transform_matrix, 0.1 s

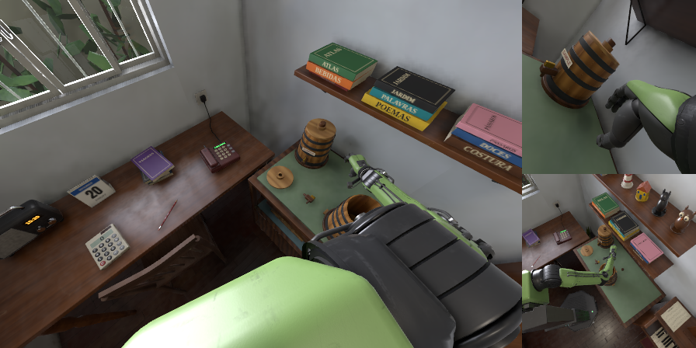R 399 -631 937, 26 -29 -92, 89 -29 35, 56, tips 15 11 124, 23 82 125, 6 82 125, -10 40 66. Base. Camera 114 -29 1663, 50 -22 -84, -41 -91 0
matrix: 0.372 0.890 0.264 0.399 0.910 -0.294 -0.291 -0.631 -0.182 0.348 -0.920 0.937; gripper: 0.056; thumb: 0.015 0.011 0.124; index: 0.023 0.082 0.125; middle: 0.006 0.082 0.125; ring: -0.010 0.040 0.066
base: 0.000 0.000 0.000

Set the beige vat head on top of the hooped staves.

matrix: 0.363 0.922 0.133 0.407 0.882 -0.294 -0.369 -0.611 -0.301 0.251 -0.920 0.913
